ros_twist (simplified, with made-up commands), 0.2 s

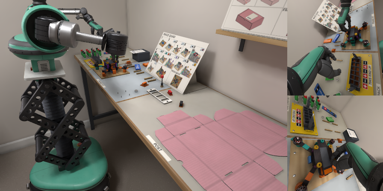R 419 79 91, 1 0 -100, 62 78 1, 0, tips 20 40 123, 23 51 123, 6 58 125, -10 41 59, -21 39 53. L 384 354 185, 1 0 -100, -64 77 -1, 21, tips 15 -22 125, 15 -72 125, 6 -44 75, -10 -40 66, -21 -39 60. Base. Camera 2 -1163 494, 40 79 -47, 89 -46 -1

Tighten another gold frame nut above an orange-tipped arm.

right_twist: {linear: {x: 0.000, y: 0.000, z: 0.000}, angular: {x: 0.00, y: 0.00, z: 0.00}}
right_gripper: {position: 0.008}
right_thumb: {thumb_x: -0.005, thumb_y: -0.025, thumb_z: 0.001}
right_index: {index_x: 0.003, index_y: 0.030, index_z: 0.007}
right_middle: {middle_x: -0.001, middle_y: 0.020, middle_z: 0.000}
right_ring: {ring_x: 0.000, ring_y: 0.000, ring_z: 0.005}
right_little: {little_x: 0.000, little_y: -0.001, little_z: 0.006}
left_twist: {linear: {x: 0.000, y: 0.000, z: 0.000}, angular: {x: 0.00, y: 0.00, z: 0.00}}
left_gripper: {position: 0.021}
left_thumb: {thumb_x: 0.000, thumb_y: 0.000, thumb_z: 0.000}
left_index: {index_x: 0.000, index_y: 0.000, index_z: 0.000}
left_middle: {middle_x: 0.000, middle_y: 0.000, middle_z: 0.000}
left_ring: {ring_x: 0.000, ring_y: 0.000, ring_z: 0.000}
left_little: {little_x: 0.000, little_y: 0.000, little_z: 0.000}
cmd_vel: {linear: {x: 0.000, y: 0.000}, angular: {z: 0.00}}
